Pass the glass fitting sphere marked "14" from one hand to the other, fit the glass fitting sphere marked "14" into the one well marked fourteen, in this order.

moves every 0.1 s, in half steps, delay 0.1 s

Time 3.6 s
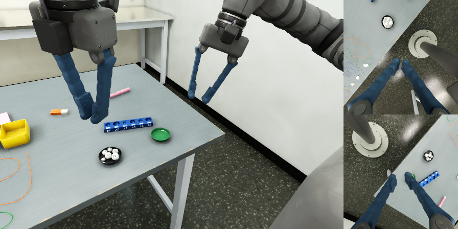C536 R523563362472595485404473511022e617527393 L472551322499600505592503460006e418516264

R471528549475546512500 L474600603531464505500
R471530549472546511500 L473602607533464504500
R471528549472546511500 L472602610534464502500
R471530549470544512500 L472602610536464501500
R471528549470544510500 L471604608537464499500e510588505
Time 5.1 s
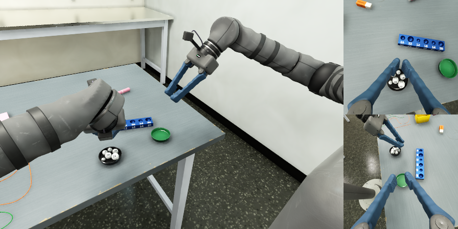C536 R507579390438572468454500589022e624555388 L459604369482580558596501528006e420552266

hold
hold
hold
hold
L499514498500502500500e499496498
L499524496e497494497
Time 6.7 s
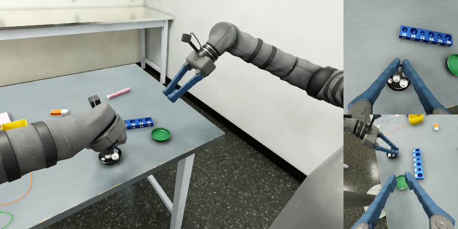C536 R505580392435569467459506591022e624558387 L460613367483579559596500528006e419546265

L503502491e497488499
L502502493e497490499
L502502493e498492501
Le498492501
L501496497
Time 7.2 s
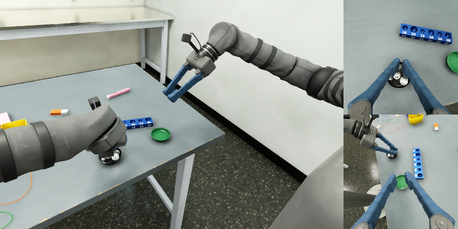C536 R505580392435569467459506591022e624558387 L461613365483579559596500528007e418543265

L500492500
L499490503
L499492504500500500508
hold
hold
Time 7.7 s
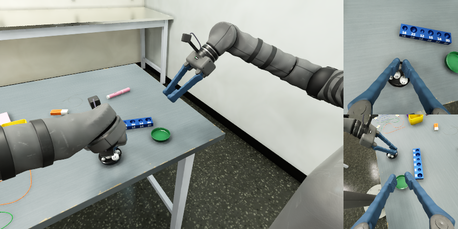C536 R505580392435569467459506591022e624558387 L461612365483579559596500528006e418542265

hold
hold
hold
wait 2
L500504500
L499508498
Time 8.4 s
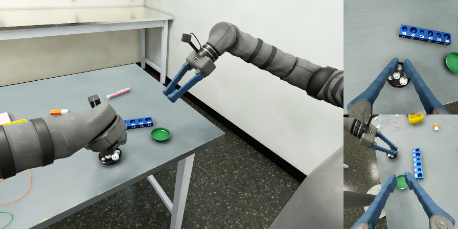C536 R505580392435569467459506591022e624558387 L461611365483579559596500528014e418542265

L499510498
L499510498
L499508498
L500508500e501496502
hold
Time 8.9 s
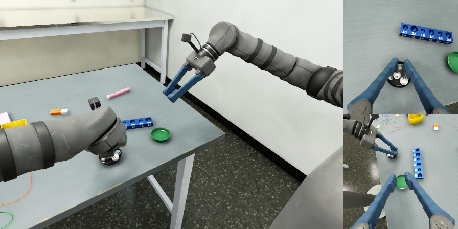C536 R505580392435569467459506591022e624558387 L460613365483579559596500528014e418543265

hold
hold
L502500499500500500496
hold
L502502499
hold
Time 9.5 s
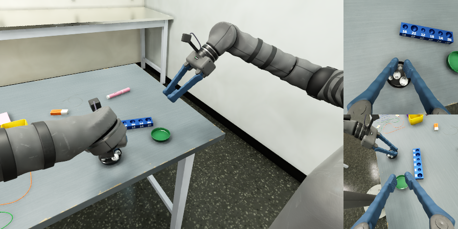C536 R505580392435569467459506591022e624558387 L461614365483579559596500528014e418542266

L499502498
hold
hold
hold
hold
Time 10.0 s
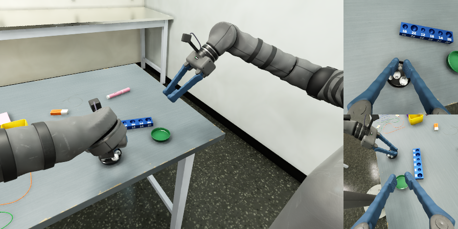C536 R505580392435569467459506591022e624558387 L461614365483579559596500528011e418542266

L500498500
L500494500
L500488500
L501480502
L501472502501500497500
L501468504503498495500
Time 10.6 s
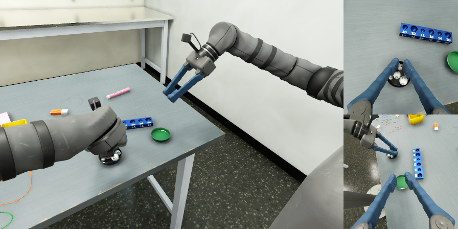C536 R505580392435569467459506591022e624558387 L461612365483579559596500528011e418541265

L500466506507494483500
L503466510514490470500
L504472513517486461500e488518449
L504474518520486456500
L505478522519484454500
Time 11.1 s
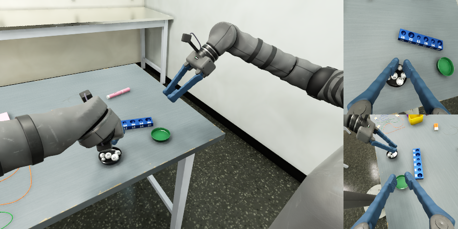C536 R505580392435569467459506591022e624558387 L461606366490577562594487532011e417542261

R498502501 L506480525519486454500
R491510497498502501500 L508482527518486452500
R479520494496504501500 L509486529518486452500
R465536490492508501500 L510488532516486451500
R454550487487510500500 L510490532516486451500e504536480
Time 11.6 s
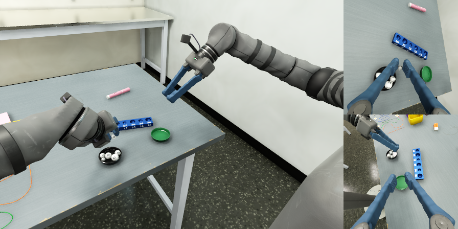C536 R504581392435568467460506591022e623559387 L463603371506570571582456537011e416548253

R447560485485512500500 L512492536513488450500
R447564485485512500500 L513494536513490450500
R445564484486512502500 L513494536513490450500
R443564485486512502500 L513494536513490450500
R440560483484512503500 L513492536511490450500
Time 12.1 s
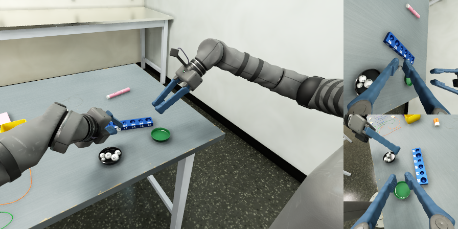C536 R495592390432565466466514593022e617567385 L465601377521559578559429538011e417555250

R436552483484512501500 L513494534509492449500
R436540485484512501500 L512492530508494453500e508522506
R441528485485510500500 L510492526508494458500e506516506
R450516487490508501500 L509492520506496467500
R461508489492506501500e465518490 L507494515504496473500
